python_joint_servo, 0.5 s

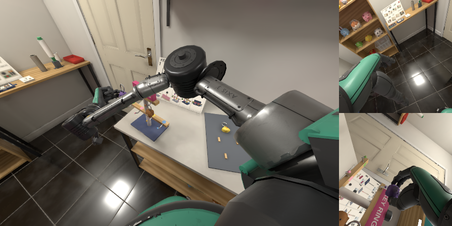R joints 97 -1 -115 84 23 -105 32, 555 -21 1065, 42 -90 -15, 90 43 -4, 29, tips 15 23 124, 23 68 125, 6 67 125, -10 42 58, -21 42 52. L joints 82 132 -40 126 108 -82 41, 253 463 1276, 11 -17 -98, -82 -57 1, 96, tips 15 12 123, 21 -106 124, 4 -106 125, -13 -107 122, -28 -104 102. Torso joints 320. Base. Head -25 43. Camera 99 -35 1377, 63 -31 -72, -42 -91 2
right.servo_j([1.690, -0.023, -2.013, 1.475, 0.407, -1.835, 0.556])
right.gripper.move(0.029)
right.move_thumb(0.015, 0.023, 0.124)
right.move_index(0.023, 0.068, 0.125)
right.move_middle(0.006, 0.067, 0.125)
right.move_ring(-0.010, 0.042, 0.058)
right.move_little(-0.021, 0.042, 0.052)
left.servo_j([1.425, 2.306, -0.692, 2.194, 1.890, -1.434, 0.724])
left.gripper.move(0.096)
left.move_thumb(0.015, 0.012, 0.123)
left.move_index(0.021, -0.106, 0.124)
left.move_middle(0.004, -0.106, 0.125)
left.move_ring(-0.013, -0.107, 0.122)
left.move_little(-0.028, -0.104, 0.102)
torso.move(0.320)
base.move(0.000, 0.000, 0.000)
head.move(-0.435, 0.748)

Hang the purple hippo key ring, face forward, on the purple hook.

right.servo_j([1.482, -0.037, -1.998, 1.298, 0.167, -1.790, 0.539])
right.gripper.move(0.014)
right.move_thumb(0.016, 0.030, 0.123)
right.move_index(0.023, 0.065, 0.125)
right.move_middle(0.006, 0.064, 0.125)
left.servo_j([1.426, 2.306, -0.694, 2.193, 1.890, -1.434, 0.722])
head.move(-0.436, 0.745)
